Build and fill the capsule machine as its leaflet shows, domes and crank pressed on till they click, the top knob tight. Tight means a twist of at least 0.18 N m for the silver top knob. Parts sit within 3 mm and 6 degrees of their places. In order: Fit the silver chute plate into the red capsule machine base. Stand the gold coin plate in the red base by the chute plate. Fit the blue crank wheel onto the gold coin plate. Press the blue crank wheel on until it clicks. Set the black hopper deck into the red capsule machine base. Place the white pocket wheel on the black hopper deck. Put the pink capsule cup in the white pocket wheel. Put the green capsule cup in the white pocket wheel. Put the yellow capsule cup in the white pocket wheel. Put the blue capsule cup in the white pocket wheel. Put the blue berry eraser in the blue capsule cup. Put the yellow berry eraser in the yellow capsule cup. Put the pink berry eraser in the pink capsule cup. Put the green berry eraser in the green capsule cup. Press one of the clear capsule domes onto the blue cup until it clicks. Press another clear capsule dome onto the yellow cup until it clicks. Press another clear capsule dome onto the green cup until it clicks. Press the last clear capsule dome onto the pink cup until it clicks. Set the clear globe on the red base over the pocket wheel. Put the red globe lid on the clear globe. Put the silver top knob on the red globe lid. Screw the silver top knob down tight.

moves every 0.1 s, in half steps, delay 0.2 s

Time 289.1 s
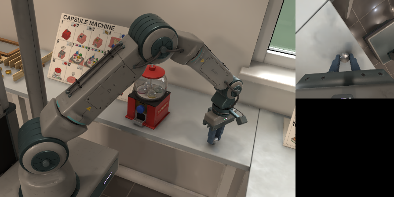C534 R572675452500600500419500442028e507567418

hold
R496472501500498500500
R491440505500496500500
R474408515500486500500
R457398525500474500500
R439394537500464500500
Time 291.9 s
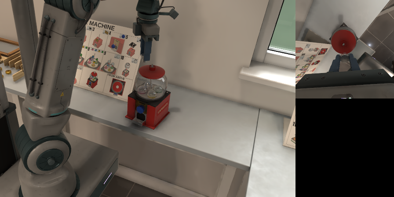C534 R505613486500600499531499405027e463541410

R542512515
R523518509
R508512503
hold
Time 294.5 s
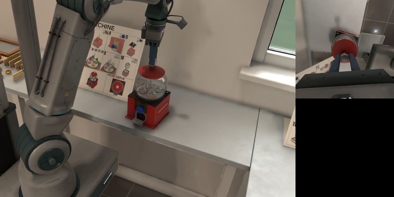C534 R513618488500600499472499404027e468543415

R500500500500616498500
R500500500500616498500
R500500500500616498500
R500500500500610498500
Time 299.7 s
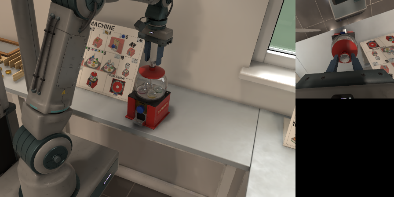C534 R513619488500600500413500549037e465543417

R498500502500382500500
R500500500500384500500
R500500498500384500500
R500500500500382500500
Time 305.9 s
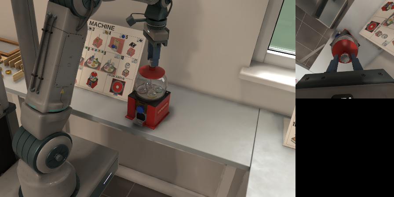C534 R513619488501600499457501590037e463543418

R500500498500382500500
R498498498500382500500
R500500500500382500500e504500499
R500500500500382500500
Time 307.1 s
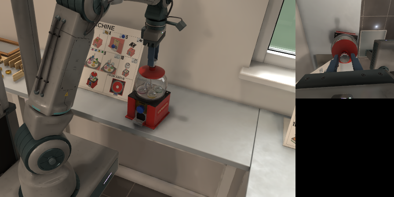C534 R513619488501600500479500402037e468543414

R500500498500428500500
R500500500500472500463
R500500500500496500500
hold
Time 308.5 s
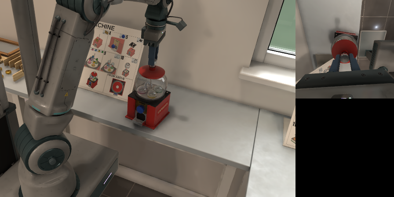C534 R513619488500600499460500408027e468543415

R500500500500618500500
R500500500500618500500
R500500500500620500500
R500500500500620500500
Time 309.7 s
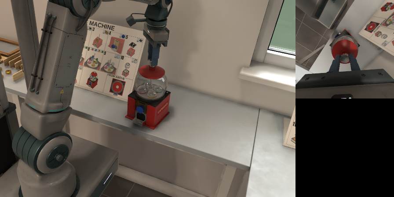C534 R512619488500600500477500597027e463543418

R500500500498618500500
R500500500500618500500
R500500500500618500500
R500500500500618500500
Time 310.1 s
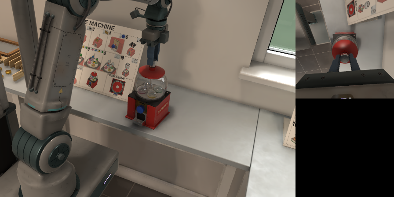C534 R512619488500600499556500583027e461543419

R500500500500618500500
R500500500500618500500
R500500500500612500500
R500500500500572500500
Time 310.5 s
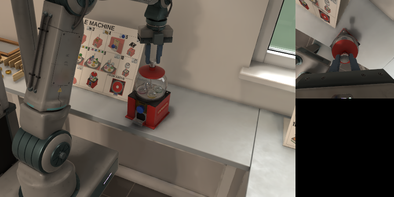C534 R513619488500600500599500514027e460543420

R500500500500530500500
hold
hold
R500500500500496500510
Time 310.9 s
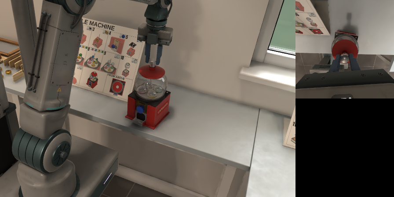C534 R513619488500600500596500472027e459543421

R500500500500484500500
R500500498500448500500e498500502
R500500498500410500500
R500500500500388500500
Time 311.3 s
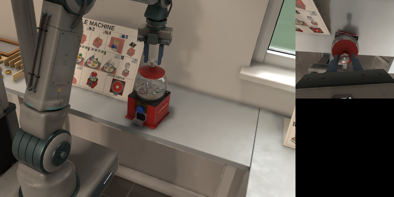C534 R513619488500600500598500479037e459543421

R500498500500382500500
R500498500500382500500
R500500500500382500500
R500500500500384500500
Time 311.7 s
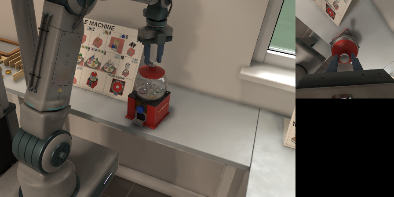C534 R513619488500600499584500554037e460543420

R500500498500384500500
R498500498500382500500
R500500500500382500500
R500500500498382500500
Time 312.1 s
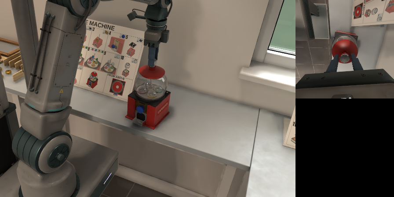C534 R513619488500600500518500598037e462543419

R500500500498384500500
R500500500500384502500
R500498500500382502500e504500499
R500500500500382500500
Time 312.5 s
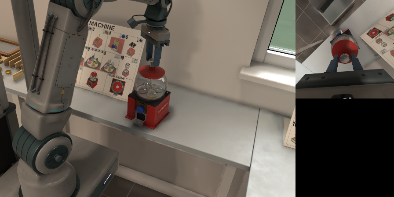C534 R512619488501600499440501580037e464543418

R498500500500382500500
R500500498500384500500
R502500498500382500500
R500500500500382500500
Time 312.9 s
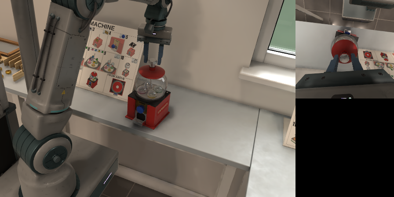C534 R513619488500600499400500509037e465543417

R500500500500382500500
R500500500500384500500
R500500500500384500500
R500498500500382500500
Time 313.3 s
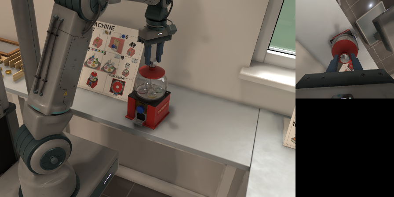C534 R513619488501600499426500433037e467543415

R500498500500382500500
R498500500500382502500e506500497
R500500500500390502500
R500500500500428500500
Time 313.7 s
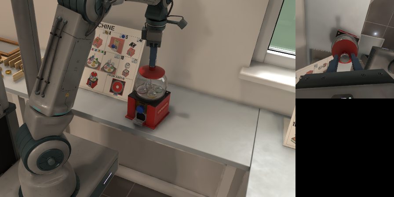C534 R513619488501600499499499400037e469543414

R500500498500472500463
R498500498500496500500
hold
hold
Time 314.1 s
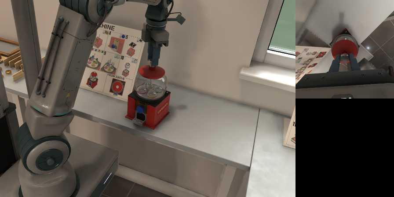C534 R513619488500600499540499409028e470543414

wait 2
R498500500500546500500
R498500500500592500500
R498500500500618500500
R500500500500620500500
R500500500500618500500
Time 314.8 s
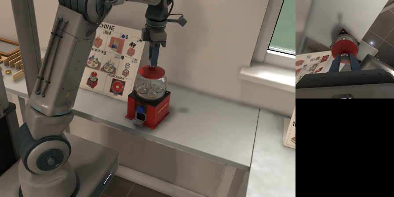C534 R513619488500600499511499401027e469543414

R500500500500618498500
R500500500500618498500
R500500500500618500500
R500500500500618500500
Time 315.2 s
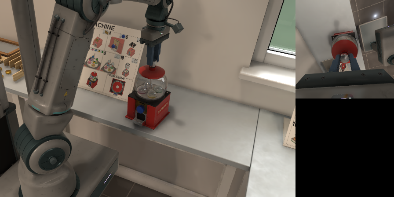C534 R513619488500600500434500425027e467543415

R500500502500618500500
R500500502500618500500
R500500502500618500500
R500500502500618500500
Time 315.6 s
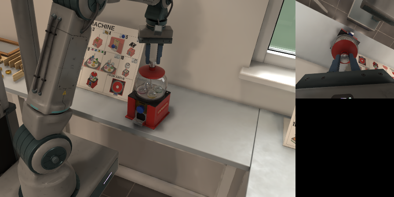C534 R513619488500600500400500498027e466543416

R502500502498618500500e487500510
R502500500498618500500
R502500500500618498500
R502500500500618498500
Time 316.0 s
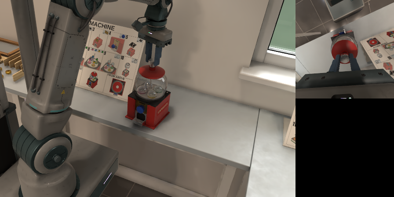C534 R512619488500600499431500573027e464543418

R502500500500620498500
R502500500498620500500
R502500500498618500500
R502500500498618500500
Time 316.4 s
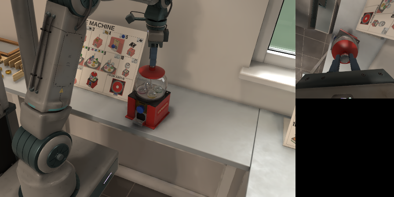C534 R512619488500600500508500600027e462542419

R502500500498618500500
R502500500498618500500
R500500498498618500500
R500500498500618500500
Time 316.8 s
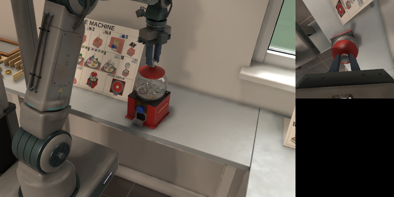C534 R512619488500600500579500561027e461543420

R500500498500610500500
R500500498498572500500
R500500498498530500500
hold
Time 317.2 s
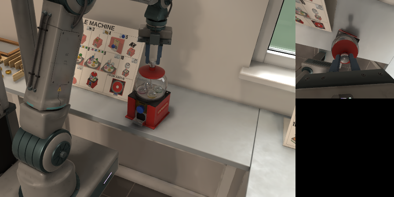C534 R513619488500600500599500485027e459543421

hold
R500500498500496500510
R500500498500486500500
R500498500500448500500
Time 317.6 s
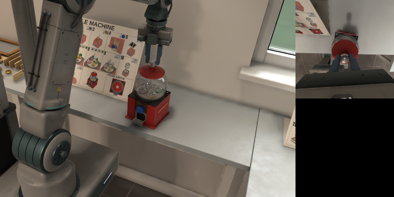C534 R513619488500600499596500472027e459543421

R500498500500410500500e500502500
R500500500500388500500
R498500500500382500500
R500500500500382500500
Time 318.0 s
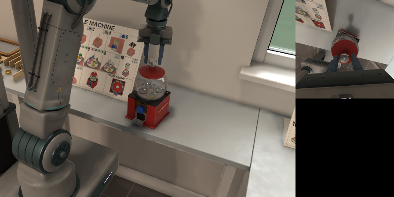C534 R513619488500600500600500505037e460543421

R500500500500382500500
R500500500500382500500
R500500500500382500500
R500500500500384500500
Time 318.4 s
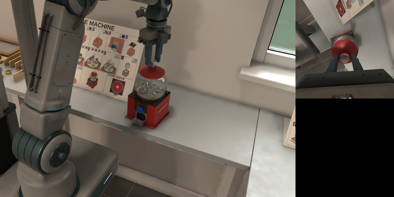C534 R513619488500600499564500577037e461543420

R500500500500384500500
R500500498500382500500
R500498498500382500500
R498498500498382502500
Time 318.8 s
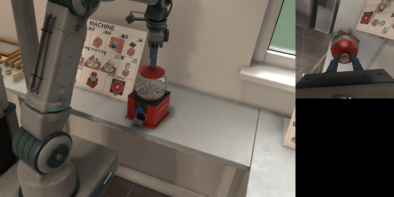C534 R513619488501600500487501599037e463543418

R498500500498384502500
R500502500500384500500
R500500500502382500500e502500496
R500498500500382500500
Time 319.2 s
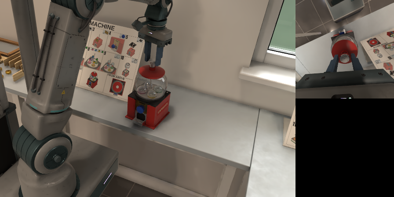C534 R512619488500600499418501557037e465543417

R500500500500382500500
R500500498500384500500
R500500498500384500500
R500500500500382500500
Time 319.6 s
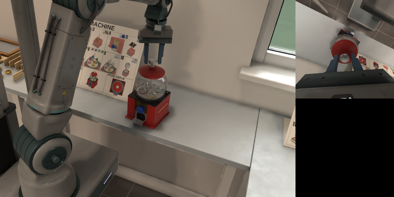C534 R513619488500600499402500478037e466543416

R500500500500382500500
R500500500500382500500
R500498500500382500500
R500500500500384500500
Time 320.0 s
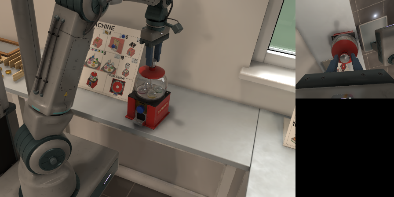C534 R513619488500600499450500413037e468543415

R500500500500392500500e506500499
R500500500500428500500
R500498500500470500463
R500500498
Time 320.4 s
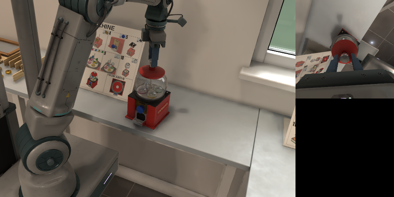C534 R513619488501600499528499404037e470543414

hold
hold
hold
hold
R498500500500546500500
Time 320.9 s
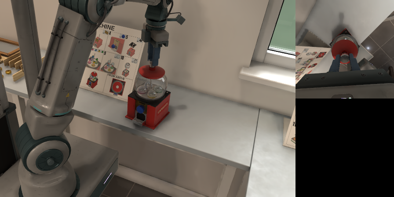C534 R513619488501600499540499408027e470543414

R498500500500592500500
R498500500500616500500
R500500500500618500500
R500500500500618500500
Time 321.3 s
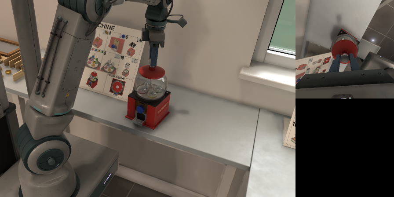C534 R513619488501600499501499400027e469543414

R500500500500618500500
R500500500500618500500
R500500500500618500500
R500500500500618498500
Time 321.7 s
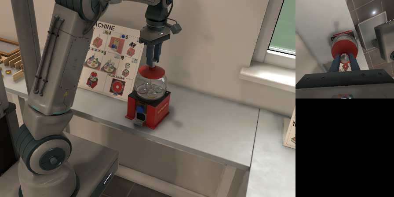C534 R513619488500600499427500432027e467543415

R500500500500620498500
R500500502500620500500
R500500502500618498500
R500500502500618498500
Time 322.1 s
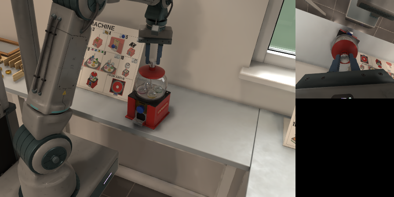C534 R512619488500600499400500509027e466543416

R502500500500618498500e487500510
R502500500500618498500
R502500500498618498500
R502500500498618498500
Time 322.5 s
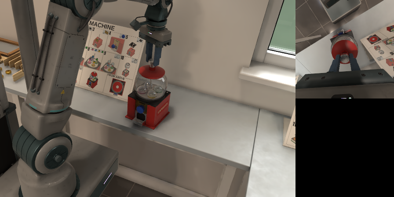C534 R512619488500600500439500580027e464543418

R502500500498618498500
R502500500498618500500
R502500500500618500500
R502500500498618500500
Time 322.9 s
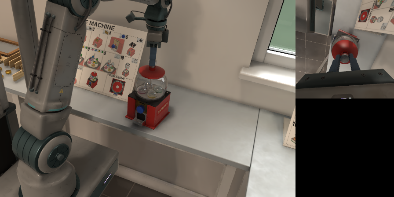C534 R512619488500600500518500598027e462543419

R502500500498614498500
R500500500500476500500
hold
hold
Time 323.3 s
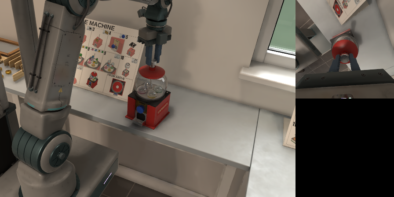C534 R513619488500600499580500559027e461543420

hold
hold
R500500500502512500500
R500500500502524500500
R500500500500520500500
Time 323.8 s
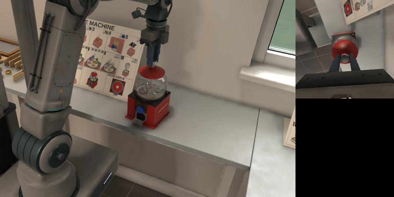C534 R512619488500600499556501583027e461543419

R500500500500510500500
hold
hold
R500500500500510500500
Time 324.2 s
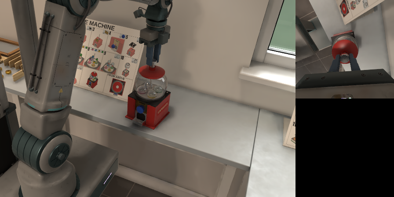C534 R512619488500600500564500576027e461543419

R500500500500516500500
R500500500500514500500
hold
hold
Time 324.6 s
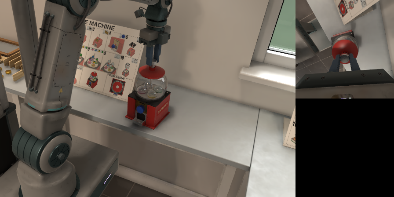C534 R512619488500600500568500573027e461543420

R500500500500502500513
hold
hold
hold
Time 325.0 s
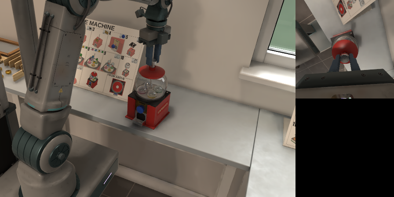C534 R512619488500600500570500571027e461543420

hold
hold
R500476498
R499452494
R495444475
